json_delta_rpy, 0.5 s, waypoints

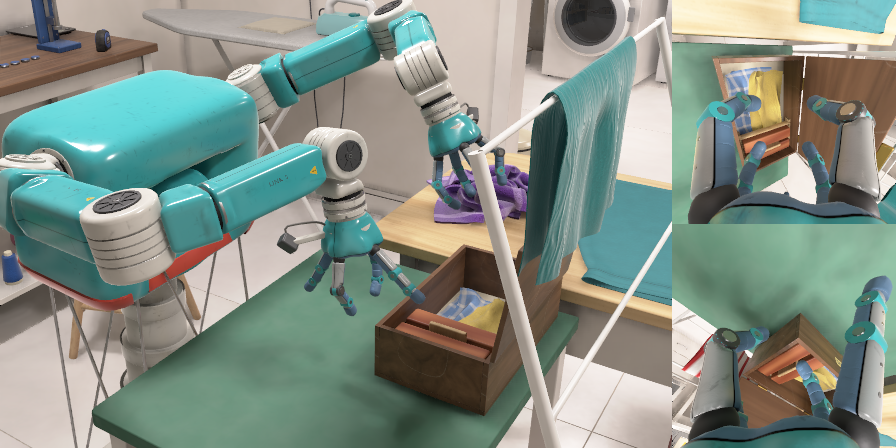R 534 -98 150, 21 0 -98, 3 100 0, 47, tips 0 -31 123, 93 0 111, 0 30 123, -93 0 111. L 589 168 228, 51 -1 -86, 62 70 36, 68, tips 0 41 123, 41 0 123, 0 -40 123, -41 0 123. Base. Camera 1025 -934 737, -48 76 -44, 85 53 -1

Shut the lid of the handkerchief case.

{"right": {"position": {"x": -84.6, "y": -53.4, "z": 30.0}, "rotation": {"roll": 0.1, "pitch": 0.4, "yaw": 0.0}, "grip": 0.38, "thumb": {"thumb_x": 0.0, "thumb_y": -0.1, "thumb_z": 0.0}, "index": {"index_x": 1.9, "index_y": 0.0, "index_z": -1.9}, "middle": {"middle_x": 0.0, "middle_y": -0.1, "middle_z": 0.0}, "ring": {"ring_x": -3.8, "ring_y": 0.0, "ring_z": -3.6}}, "left": {"position": {"x": 62.7, "y": -43.2, "z": 60.0}, "rotation": {"roll": -0.2, "pitch": -15.1, "yaw": 0.3}, "grip": 0.55, "thumb": {"thumb_x": 0.0, "thumb_y": 0.5, "thumb_z": 0.0}, "index": {"index_x": 1.0, "index_y": 0.0, "index_z": 0.0}, "middle": {"middle_x": 0.0, "middle_y": -0.8, "middle_z": -0.1}, "ring": {"ring_x": -1.0, "ring_y": 0.0, "ring_z": 0.0}}}
